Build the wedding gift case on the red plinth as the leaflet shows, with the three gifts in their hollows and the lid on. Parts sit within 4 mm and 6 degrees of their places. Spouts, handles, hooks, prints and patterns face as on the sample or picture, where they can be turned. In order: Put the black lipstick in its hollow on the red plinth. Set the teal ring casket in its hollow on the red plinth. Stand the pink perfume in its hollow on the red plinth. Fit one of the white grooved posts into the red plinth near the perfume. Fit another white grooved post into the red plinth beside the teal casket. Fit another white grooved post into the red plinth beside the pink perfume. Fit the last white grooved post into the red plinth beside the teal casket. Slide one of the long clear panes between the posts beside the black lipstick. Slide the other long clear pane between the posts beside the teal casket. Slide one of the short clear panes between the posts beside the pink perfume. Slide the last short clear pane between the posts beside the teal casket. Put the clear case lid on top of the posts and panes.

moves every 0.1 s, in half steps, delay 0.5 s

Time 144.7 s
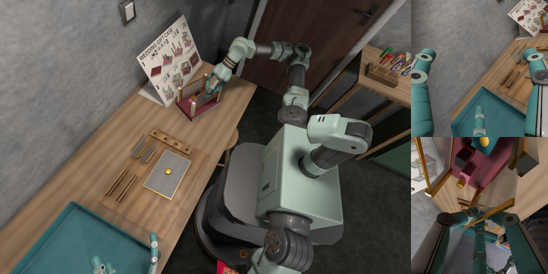C559 R526691426455582465564503423000t500490647i506504645m495504646e624644450 L466650252451507587587510549142t500582647i571459647m429459647e533704196

R502504499
hold
hold
Rt500509496i491494494m510494494
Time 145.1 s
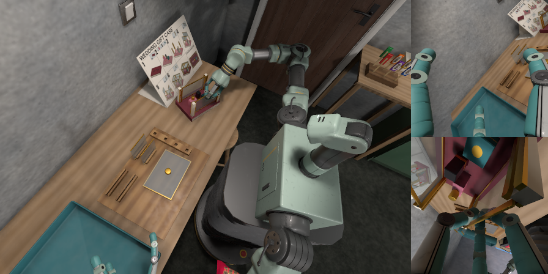C559 R526700427455582465564503423000t500491647i506504645m495504646e623645450 L466650252451507587587510549142t500582647i571459647m429459647e533704196

Rt500499500i499500500m501500500
Rt500498500i501501500m499501500
Rt500497500i502501500m498501500
Rt500497499i503501499m497501499
Rt500494499i506503500m494503499
Ri506503501m494503500
Rt500497500i506502501m494503501
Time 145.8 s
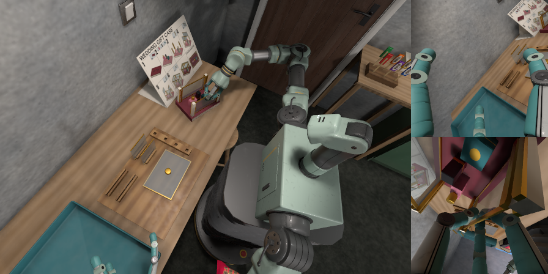C559 R526701426455582466564503423001t500490647i506505646m494505646e623645450 L466650252451507587587510549142t500582647i571459647m429459647e533704196

hold
hold
R502488499
R502470499
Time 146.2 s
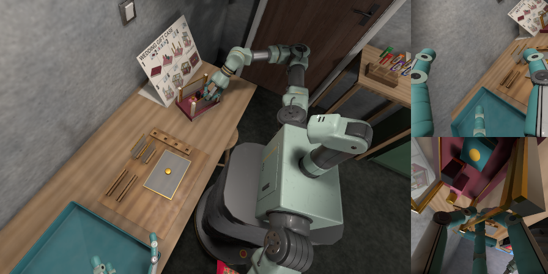C559 R526702426455582465564503423008t500485646i509506645m491506646e623645450 L466650252451507587587510549142t500582647i571459647m429459647e533704196

R496450493502500499500
R484434481503498498500
R463436461506496494500
R438452442511492491500e388538520
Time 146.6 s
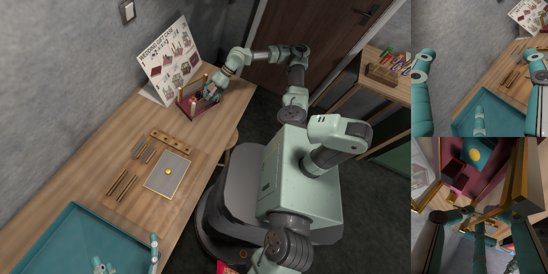C559 R526702426455582465564503423018t500482646i514508646m485509647e623645450 L466650252451507587587510549142t500582647i571459647m429459647e533704196

R418474425516488488500t500498500i502501500m498501500e350544517
R410486418518488487500e334534505
R411490416518488487500e326526489
R413490416516488488500e332512476
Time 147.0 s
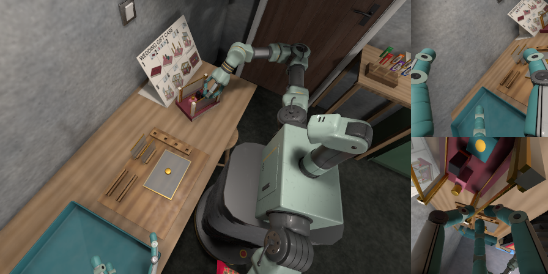C559 R525694425455583466564503423019t500482646i515508646m485509647e622645451 L466650252451507587587510549142t500582647i571459647m429459647e533704196

R413494416516486488500
R412498417515486486500
R412498418517486485500
R412498418517488485500
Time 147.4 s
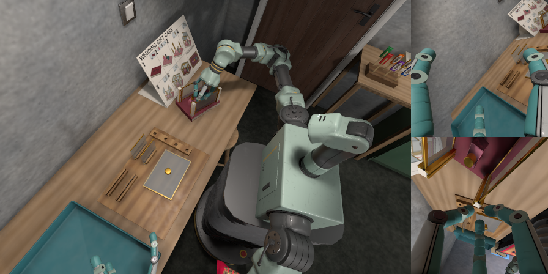C559 R512688413463588471569505428021t500481646i516509646m484510647e598652453 L466650252451507587587510549142t500582647i571459647m429459647e533704196

R413500416515488486500
R413500416515486486500
R412502417513486487500
R413502419513486487500
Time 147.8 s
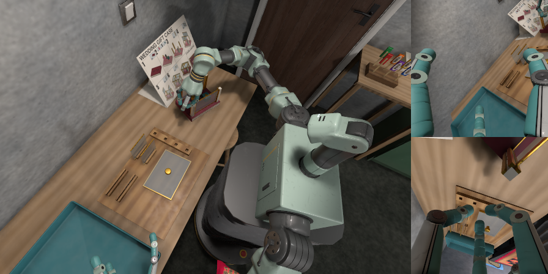C559 R495688398474594478576506435023t500480646i517509646m483510647e568653447 L466650252451507587587510549142t500582647i571459647m429459647e534704196

R413506419513486487500
R413508419512486486500
R417514423512488486500
R427520432512488488500
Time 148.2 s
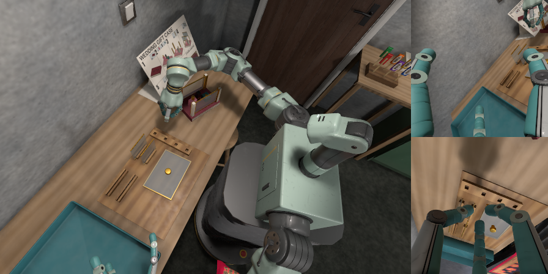C559 R479688383485598486581504442023t500480646i517509646m483510647e542648433 L466650252451507587587510549142t500582647i571459647m429459647e534704196

R447528450509492492500
R471532475
R491528493
hold
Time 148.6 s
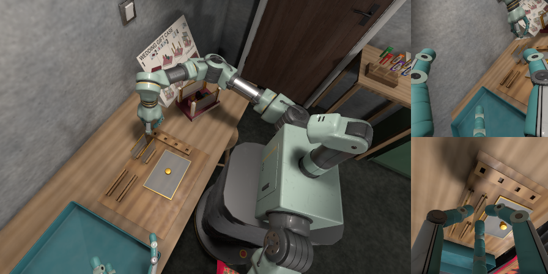C559 R462690368496600493587500450023t500480646i517509646m483510647e523642410 L466650252451507587587510549142t500582647i571459647m429459647e534704196

hold
hold
hold
hold
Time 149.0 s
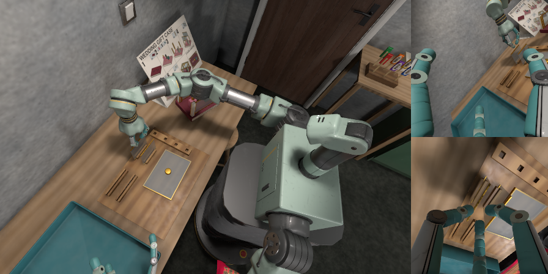C559 R451695357503600499589497455023t500480646i517509646m483510647e513640389 L466650251451507587587510549142t500582647i571459647m429459647e534704196

R504498502
R505498504
R505498504
hold
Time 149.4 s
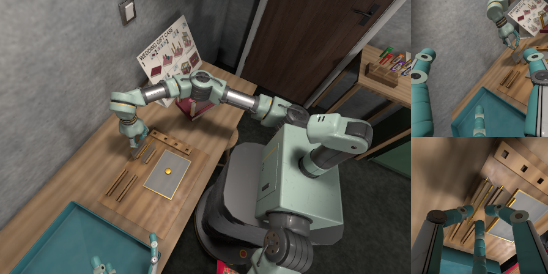C559 R451697357502600499589498455023t500480646i517509646m483510647e513642389 L466650252451507587587510549142t500582647i571459647m429459647e534704196

R504498502
hold
hold
R505510501499498498500
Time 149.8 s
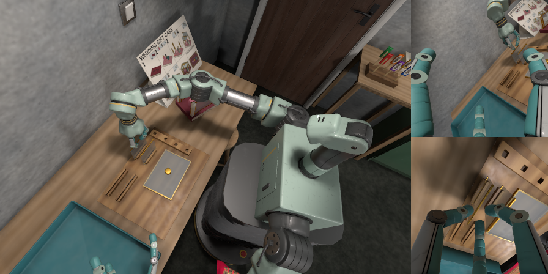C559 R451697357502600499589498455023t500480646i517509646m483510647e513642389 L466650251451507587587510549142t500582647i571459647m429459647e534704196

R505520501
R505530501
R505532501
R504530502
R503526501
R503514501
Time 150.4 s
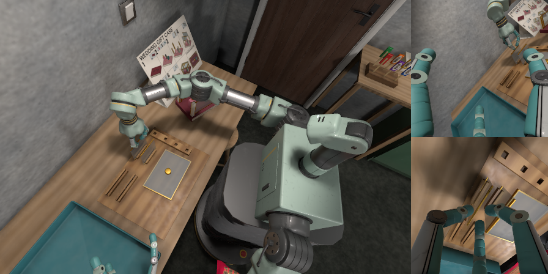C559 R451697358502600499589497455023t500480646i517509646m483510647e513642390 L466650251451507587587510549142t500582647i571459647m429459647e534704196

hold
hold
Rt500504500i497499500m504498500
Ri496498500m504497500
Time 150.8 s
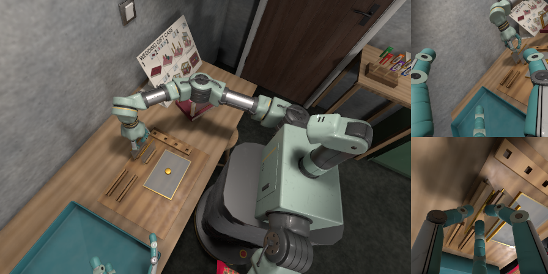C559 R451704358503600499590497456023t500480646i517509646m483510647e513646390 L466650251451507587587510549142t500582647i571459647m429459647e534704196

Rt500504500m504497500
Rt500504500i496498500m505497500
Rt500504500i496498500m505497500
Rt500504500i496498500m505497500
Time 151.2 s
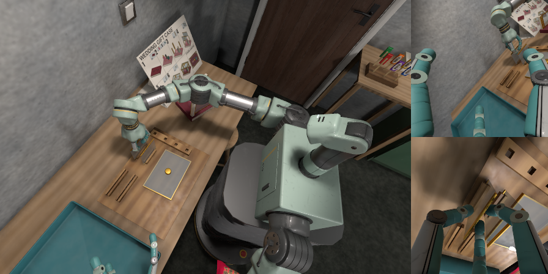C559 R451706358503600499590497456023t500480646i517509646m483510647e513648390 L466650251451507587587510549142t500582647i571459647m429459647e534704196

Rt500504500i496498500m505497499
Rt500505500i496498500m505497499
Rt500499500i496497500m500500499
Ri496497500
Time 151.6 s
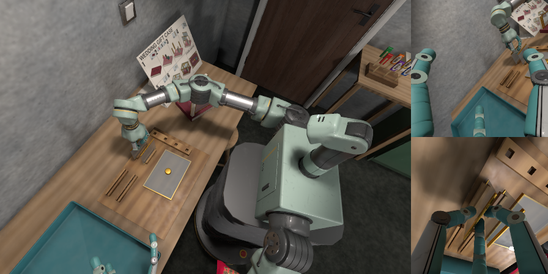C559 R451706358503600499590497456012t500486646i512507646m488507647e513648390 L466650251451507587587510549142t500582647i571459647m429459647e534704196

Rt500501499m501498499
Rt500509497i493495495m509494496
Rt500515493i486491489m517490490
Rt500519490i481488484m521488485
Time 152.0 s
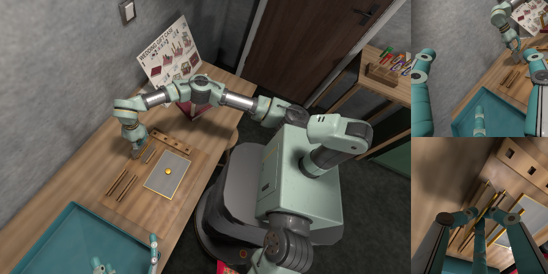C559 R451706358503600499590497456004t500489647i508506647m492505647e513648390 L466650251451507587587510549142t500582647i571459647m429459647e534704196

Rt500517490m519488486
Ri482489486
hold
hold
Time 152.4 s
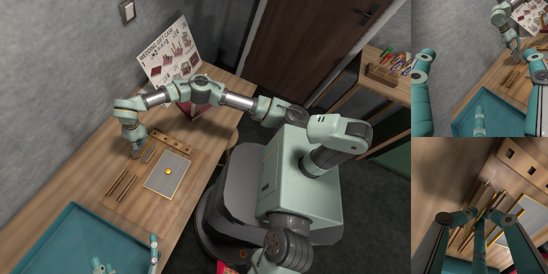C559 R451706358503600499590497456001t500489647i506504647m493504646e513648390 L466650251451507587587510549142t500582647i571459647m429459647e534704196

R504482502
R504464502500498500500
R509440507500496500500
R515426514500494500500
R527416530501486502500
R540412548501476502500
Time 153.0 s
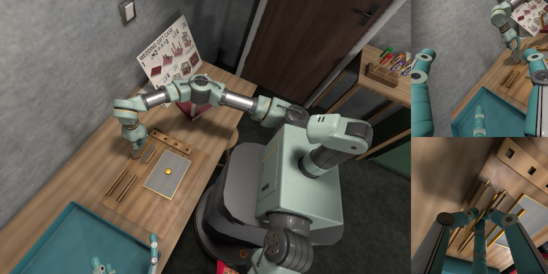C559 R451706358503600499590497456000t500490646i505504646m495504646e513648390 L466650251451507587587510549142t500582647i571459647m429459647e534704196

R552416564501468502500
R558426575501464502500
R563438579501460502500e550464577
R564446581501458502500e554470575
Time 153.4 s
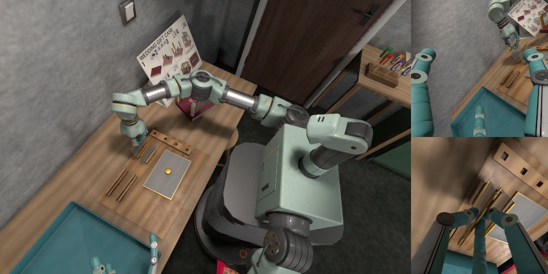C559 R452697359503600499591497458000t500490646i505504646m495504646e514642391 L466650251451507587587510549142t500582647i571459647m429459647e534704196

R566454580503458501500
R564460581503460501500
R566466580503460501500
R566472580503460501500
